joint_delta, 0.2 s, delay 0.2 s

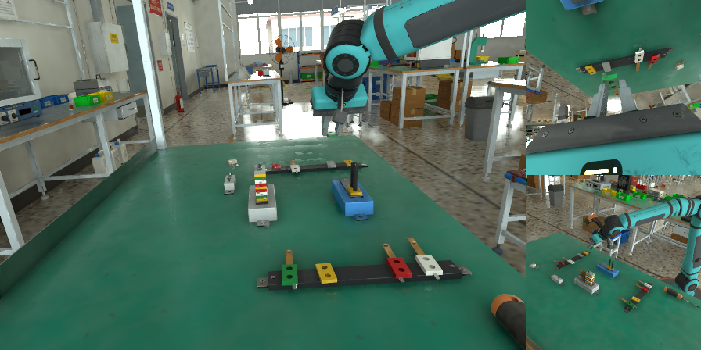R joints 26 9 98 -36 53 68, 705 -431 132, 14 -59 -79, 97 22 0, 21. Base. Camera 714 396 314, 18 -93 -33, -98 -17 -6

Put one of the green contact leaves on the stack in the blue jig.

R423440572478549592494 B500500500
